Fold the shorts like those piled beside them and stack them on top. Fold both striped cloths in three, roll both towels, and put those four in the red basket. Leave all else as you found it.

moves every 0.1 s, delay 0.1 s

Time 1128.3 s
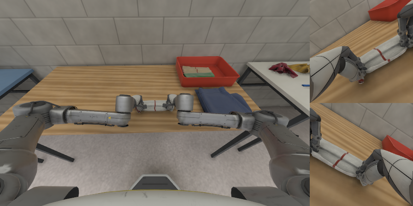C549 R521639360485599508497492600000t517541634i525552635m507554635r489552631e614598303 L476639358515599507498508400000t517458634i526446636m505445634r489448632e382588307 E500549

R501492498502500500500t504534483 L500493497502499501500t504467484
R501492497502500500500t504534483 L500492498502499500500t504467484
R500490499502501500500t504534483 L500490499502500500500t504468484
R500488500502501500500t504534483 L499488501502500500500t504468484
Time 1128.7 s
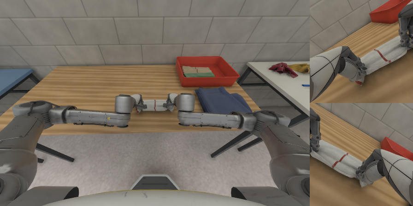C549 R521636359485598510498490599000t517542634i526553635m506553635r489551631e614597303 L476636357514598510499511401000t517457634i526446636m505445634r489448632e382588307 E500549

R499486501503500500500t504534483e500492505 L500486501502500500500t504468484
R500486501503500500500t504534483 L500486501503500500500t504468484
R501487501t504534483 L500486502503499500500t504468484e500492504
R501487500502501500500t504534483 L500487502503499500500t504468484
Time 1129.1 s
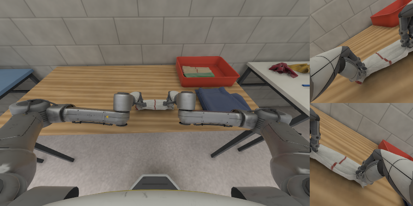C549 R521631360485598514498486599000t517542634i526553635m506553635r489551631e615595304 L476631358514598514498514401000t517457633i526446636m505445634r489448632e381586307 E500549

R500487501503500500500t504534483 L500487502t504468484
R500487501503500500500t504534483 L500488501502500500500t504468484
R500492500t504534483 L500491500t504468484
Rt504534483 Lt504468484
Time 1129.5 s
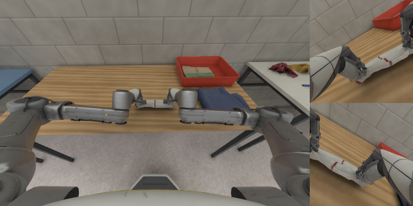C549 R521626361485597517499483598000t517542634i526553635m506553635r489551631e615593305 L476626359514598517499517401000t517457633i526446636m505445634r489448632e381583308 E500549

Rt504534483 Lt504468484
Rt504534483 Lt504468484
R500499499t504534483 Lt504468484
Rt504534483 Lt504468484
Rt504534483 Lt504468484
R500497501t504534483 L500497501t504468484
R500493504501500500500t504534483 L500494504501500500500t504468484
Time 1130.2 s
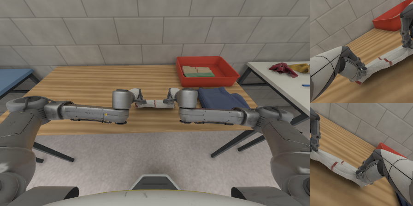C549 R521626361486598517499483598000t517542634i526553635m506553635r489551631e615593305 L476626359514598517499517401000t517457633i526446636m505445634r489448632e381583308 E500549

R501490506t504534483 L500490507t504468484
R501489507501501500500t504534483 L500489507502500500500t504468484
R500489507502501500500t504534483 L500489507t504468484
R500489506t504534483 L500489507t504468484
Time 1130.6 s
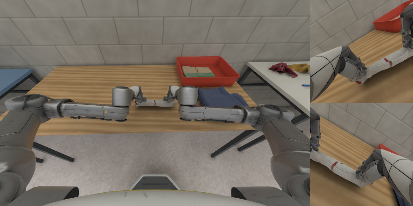C549 R522623363486597518499482598000t517542634i526553635m506553635r489551631e614591306 L476623362514597518499518402000t517457633i526446636m505445634r489448632e381581309 E500549

R500489506t504534483 L499489507501499500500t504468484
R500489507501500500500t504534483 L500489507502499500500t504468484
R500488507502500500500t504534483 L500488508502500500500t504468484
R500486508t504534483e500490505 L500486509t504468484e501489504
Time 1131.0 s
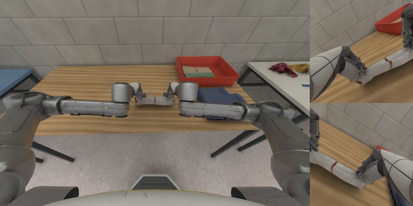C549 R521619366486597519499480598000t517542634i526553635m506553635r489551631e614589308 L476619365514597520500520402000t517457633i526446636m505445634r489448632e382579310 E500549

R500485509502500500500t504534483e500488506 L500484509501500500500t504468484e501487505
R500484509t504534483 L500484509502500500500t504468484e500489504
R500484509t504534483 L500485509t504468484
R500483509501500500500t504534483 L500484510502499500500t504468484
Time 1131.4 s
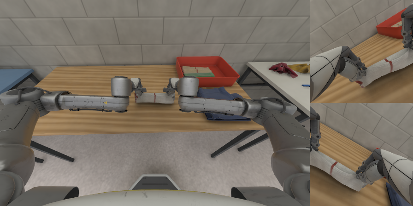C549 R521613370486597522499478598000t517542634i526553635m506553635r489551631e613585310 L476613369514597522500522402000t517457633i526446636m505445634r489448632e382574312 E500549

R500484509502500500500t504534483 L500484509t504468484
R501484509t504534483 L500484509t504468484
R501488506t504534483 L500486507501500500500t504468484
R500493503501500501500t504534483 Lt504468484
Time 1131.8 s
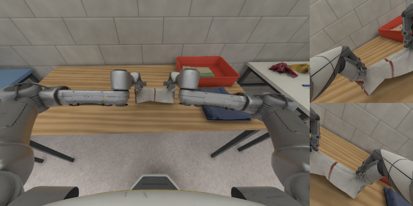C549 R521607375486596523499477597000t517542634i526553635m506553635r489551631e613581312 L476607374514596523500523403000t517457633i526446636m505445634r489448632e383571314 E500549

Rt504534483 Lt504468484
Rt504534483 Lt504468484
Rt504534483 L500499499t504468484
Rt504534483 Lt504468484
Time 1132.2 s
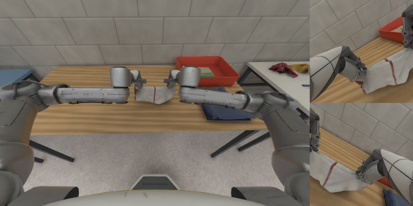C549 R521605376485596524499476597000t517542634i526553635m506553635r489551631e613581312 L476605375514596524500524403000t517457633i526446636m505445634r489448632e383570314 E500549

Rt504534483 Lt504468484
Rt504534483 Lt504468484
Rt504534483 Lt504468484
Rt504534483 Lt504468484
Rt504534483 Lt504468484
Rt504534483 Lt504468484
R500499500495500499500t504534483 L500499500495501500500t504468484
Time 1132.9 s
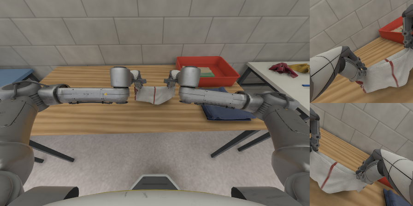C549 R521605376485596524499476597000t517542634i526553635m506553635r489551631e613581312 L476605375514596524500524403000t517457633i526446636m505445634r489448632e383570314 E500549

R500499501488499499500t504534483 L500499501488502500500t504468484
R500498502483498499500t504534483 L500499502484502500500t504468484
R500499501482497499500t504534483 L500499502482502501500t504468484e505477508
R500499501482497499500t504534483 L500498502482503501500t504468484
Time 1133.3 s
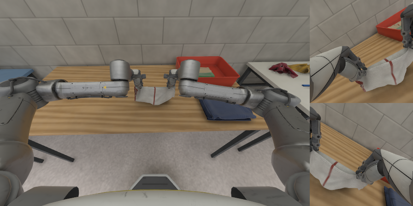C549 R521605376486599510498490599000t517542634i526553635m506553635r489551631e612577315 L476606375514598510498510401000t517457633i526446636m505445634r489448632e384566315 E500549

R501499501482498500500t504534483e492482510 L500498501482503501500t504468484
R500498501483498500500t504534483 L500498501483502500500t504468484
R500499502483498499500t504534483 L500499501483502501500t504468484
R500500502482497499500t504533484 L500500501482503501500t504468484
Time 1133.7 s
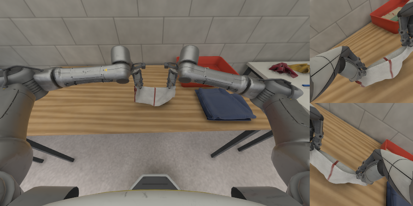C549 R521606375487598484494516599000t517543634i526553635m506553635r489551631e609570318 L476606375513598484495485401000t517457633i526446636m505445634r489448632e387558318 E500549

R500499502482497499500t504533484 L500500502482503501500t504468484
R500500501483497500500t504533484 L500500502482502501500t504468484
R500500501483498499500t504533484 L500500501483502501500t504468484
R500501501482498499500t504533484m500490495 L500500501483502501500t504468484
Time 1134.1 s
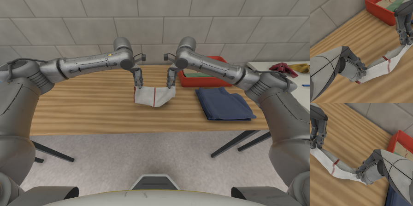C549 R521606375489590459491540591000t517543634i526553635m506554635r489551631e603566323 L476606375511590459491460409000t517457633i526446636m505445634r489448632e393554322 E500549

R500500501483498499500t504533483 L500501501483503501500t504468484
R500500500488498500500t504533483 L500500501487502500500t504468484
Rt504533483 Lt504468484
Rt504533483 Lt504468484
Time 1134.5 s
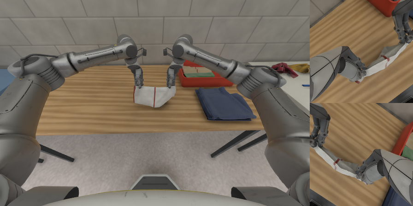C549 R521606375491579439489560579000t517543634i526553636m506554635r489551631e596564326 L476606374509579439489440421000t517457633i526446636m505445634r489448632e400554326 E500549

R500498498500500499500t504533483 Lt504468484
Rt504533483 L500499498t504468484
Rt504533483 Lt504468484
Rt504533483 Lt504468484
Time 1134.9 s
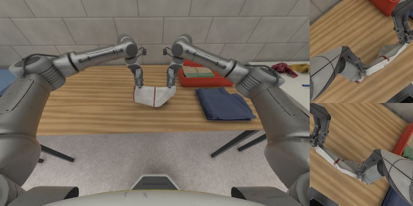C549 R521606375491578438489561578000t517543634i526553636m506554635r489551631e595564327 L476606375509578438489439421000t517457633i526446636m505445634r489448632e400554326 E500549

Rt504533483 Lt504468484
Rt504533483 Lt504468484
Rt504533483 Lt504468484
Rt504533483 Lt504468484
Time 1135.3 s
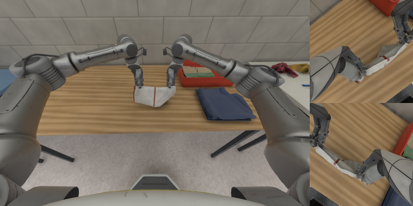C549 R521606375491578438489561578000t517543634i526553636m506554635r489551631e595564327 L476606374509578438489439421000t517457633i526446636m505445634r489448632e400554326 E500549

Rt504533483 Lt504468484
Rt504533483 Lt504468484
Rt504533483 Lt504468484
Rt504533483 Lt504468484
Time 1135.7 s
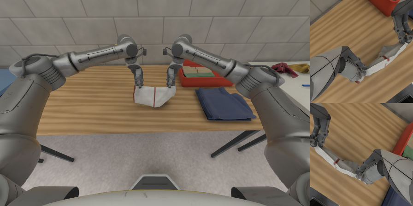C549 R521606375491578438489561578000t517543634i526553636m506554635r489551631e595564327 L476606374509578438489439421000t517457633i526446636m505445634r489448632e400554326 E500549

Rt504533483 Lt504468484
Rt504533483 Lt504468484
Rt504533483 Lt504468484
Rt504533483 Lt504468484
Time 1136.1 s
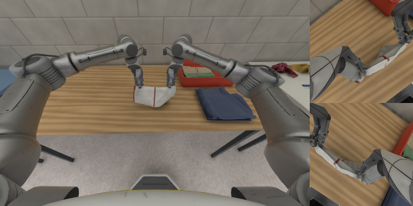C549 R521606375491578438489561578000t517543634i526553636m506554635r489551631e595564327 L476606374509578438489439421000t517457633i526446636m505445634r489448632e400554326 E500549

R500500498501500500500t504533483 L500500498501500500500t504468484
R500503493506501500500t504533483 L500503493505499500500t504468484
R501506488510502500500t504533483 L499506489510499500500t504468484
R501508485513502501500t504533483 L500507486513498500500t504468484
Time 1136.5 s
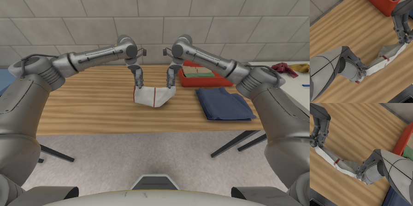C549 R521606374491580441489559580000t517543634i526553636m506554635r489551631e597564326 L476607374509580440489441420000t517457633i526446636m505445634r489448632e399554325 E500549

R500508486513501501500t504533483 L500507485513498499500t504468484
R500509486513501501500t504533483 L500509485513498499500t504468484
R500509487512502500500t504533483 L499509487512499500500t504468484
R500508487510502500500t504533483 L499509487510499500500t504468484
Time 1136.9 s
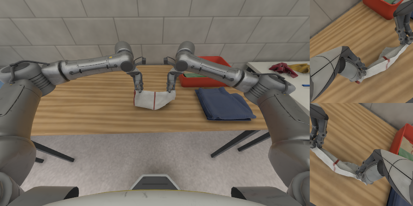C549 R521611370489590457490542590000t517543634i526553635m506554635r489551631e605569321 L476610369511590457491458410000t517457633i526446636m505445634r489448632e391557321 E500549

R500508488508501501500t504533483 L500508488508499499500t504468484e490506493
R500509488507501501500t504533483 L500509488508499499500t504468484
R500509488507501500500t504533483e508507493 L500509488508499500500t504468484
R501509488508501500500t504534483 L500509488507499500500t504468484
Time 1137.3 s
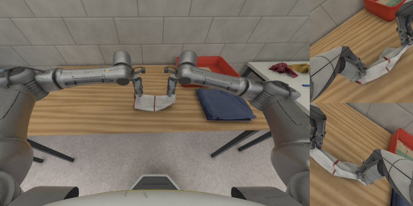C549 R521614366488594469492530595000t517543634i526553635m506554635r489551631e609573317 L476614365512594469492470405000t517457633i526446636m505445634r489448632e386559318 E500549

R501508488508501500500t504534483 L500509488507499500500t504468484
R500509488507501501500t504534483 L500508488507499499500t504468484
R500509488507501501500t504534483 L500509487508499499500t504468484
R500509488507501500500t504534483 L500509488508499500500t504468484
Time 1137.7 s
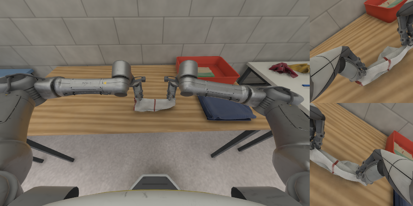C549 R521618362487597480494519598000t517543634i526553635m506554635r489551631e613577314 L476618361513597480494480402000t517457633i526446636m505445634r489448632e383564315 E500549

R500508488508501500500t504534483 L500509488507499500500t504468484
R500509488507501500500t504534483 L500509489506499500500t504468484
R500509489505501500500t504534483 L500509489505499500500t504468484
R500509490504501500500t504534483 L500510489505499500500t504468484
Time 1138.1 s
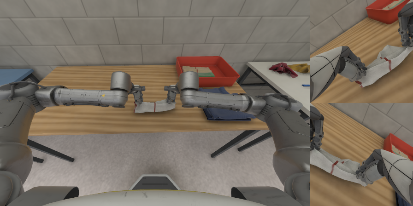C549 R522622358487599490495509599000t517543634i526553635m506554635r489551631e615582310 L476622357513599490495491401000t517457633i526446636m505445634r489448632e381570312 E500549

R500509490505501500500t504534483 L500509489505499499500t504468484
R500510489505500500500t504534483 L500509489505499500500t504468484
R500509489505500500500t504534483 L500509489505499500500t504468484
R500510489504501500500t504534483 L500509489505500500500t504468484
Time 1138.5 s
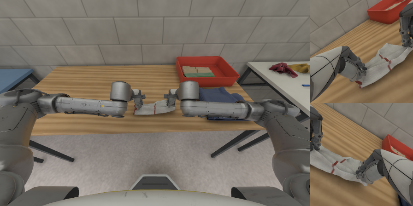C549 R522626354486599497496502600000t517543634i526553635m506554635r489551631e616587308 L476626353514599498497498400000t517457633i526446636m505445634r489448632e380576310 E500549

R500509489505501501500t504534483 L500509489504500500500t504468484e499511495
R500509489505501501500t504534483 L500509489504499500500t504468484e500510496
R500509489505500500500t504534483 L501509490504499500500t504468484
R500508491503500500500t504534483 L501509491503500500500t504468484
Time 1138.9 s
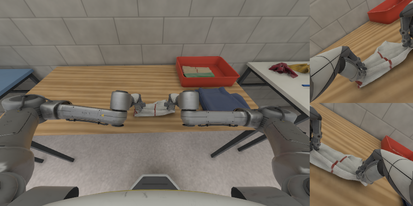C549 R522630350486599504497495600000t517543634i526553635m506553635r489551631e616593304 L476630350514599504497504400000t517457633i526446636m505445634r489448632e380581308 E500549

R500508492502500500500t504534483 L500508492502500500500t504468484
R500507493t504534483 L499508492502500500500t504468484
R500507492501500500500t504534483 L500508492t504468484
R500508492501500500500t504534483e500505496 L500507493501499500500t504468484
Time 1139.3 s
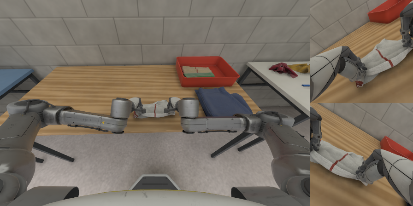C549 R522634347486599508497492600000t517543634i526553635m506553635r489551631e617597301 L476634347514599508498508400000t517457633i526446636m505445634r489448632e380585306 E500549

R500508492t504534483e500505496 L500507493501499500500t504468484
R500508493501501500500t504534483e500506496 L500508492501500500500t504468484
R500507493501501500500t504534483e500506496 L500507493501500500500t504468484
R500504496501500500500t504534483 L500504495501500500500t504468484
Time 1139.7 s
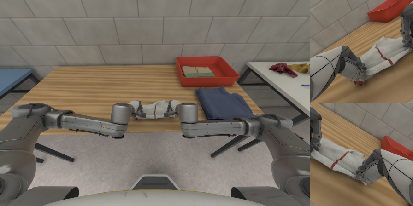C549 R521637345486599509497491600000t517543634i526553635m506554635r489551631e617599299 L476637344514599509498510400000t517457633i526446636m505445634r489448632e380589304 E500549

Rt504534483 L500501498t504468484
Rt504534483 Lt504468484
Rt504534483 Lt504468484
Rt504534483 Lt504468484
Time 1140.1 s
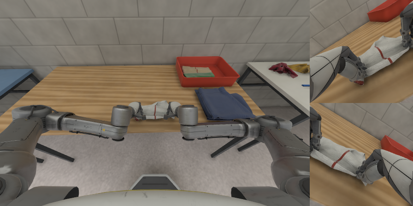C549 R521638344486598510497490599000t517543634i526553635m506554635r489551631e617600299 L476638343514599510498510401000t517457633i526446636m505445634r489448632e380590304 E500549

Rt504534483 Lt504468484
R501500499t504534483 Lt504468484
Rt504534483 Lt504468484
Rt504534483 Lt504468484
R500500500t504534483 Lt504468484
Rt504534483 Lt504468484
Rt504534483 Lt504468484
